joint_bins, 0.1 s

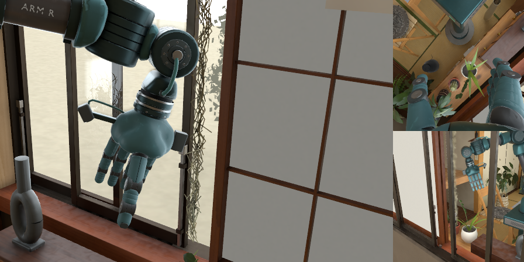R joints -52 19 92 8 87 -89, 313 353 1073, -19 -25 -95, -69 72 -5, 126, tips 0 -76 145, 35 74 147, 12 74 147, -12 74 147, -35 74 147. Camera 745 -156 1416, -48 82 -32, 85 52 5

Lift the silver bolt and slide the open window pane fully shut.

117 131 130 136 123 115 255 128 128 128 128 128 128 128 128 128 128 128 128 128 128 128
